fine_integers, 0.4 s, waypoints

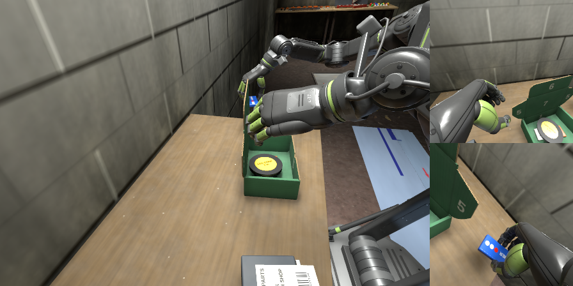R 519 -295 940, 1 1 -100, 98 17 1, 37, tips 16 20 124, 21 72 125, 5 72 125, -13 69 122, -28 69 109. L 474 218 1115, 12 -57 -81, -99 0 -14, 30, tips 15 -24 124, 21 -69 125, 4 -70 125, -12 -71 122, -27 -72 109. Base. Camera 515 628 1356, 15 -81 -56, -99 -14 -6
51933,-29541,94020,-20161,-24026,-229,3665,1583,2003,12425,2094,7172,12518,475,7164,12473,-1287,6902,12203,-2793,6865,10931,47385,21831,111533,18847,-19625,7380,3049,1495,-2426,12431,2079,-6941,12489,400,-7009,12494,-1250,-7074,12157,-2748,-7230,10930,0,0,0

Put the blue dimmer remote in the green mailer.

53972,-27851,94066,-19919,-24326,-237,2174,1656,4053,11959,2104,5926,12221,492,6509,12247,-1274,6764,12187,-2778,6914,10928,47351,21914,111521,18838,-19619,7395,3095,1507,-2392,12437,2076,-6960,12492,407,-6951,12486,-1252,-7067,12161,-2743,-7266,10921,-1390,-461,-222
